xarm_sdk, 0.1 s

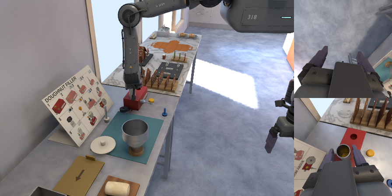R -150 -600 149, -74 -20 -64, -26 97 0, 58. L 463 -6 270, 0 0 -100, 0 -100 0, 94. Base. Camera 1027 -455 827, -84 -4 -54, -5 100 0
right.set_servo_cartesian([-149.6, -600.3, 148.7, -179.8, -50.4, -165.3])
right.set_gripper_position(520)
left.set_servo_cartesian([463.3, -5.5, 270.4, 180.0, 0.0, 0.0])
left.set_gripper_position(850)
base.move(0.0, 0.0, 0.0)

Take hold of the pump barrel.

right.set_servo_cartesian([-149.6, -600.3, 148.6, -179.8, -50.4, -164.8])
left.set_servo_cartesian([463.4, -5.6, 270.4, 180.0, 0.0, 0.0])
base.move(0.0, 0.1, 0.0)
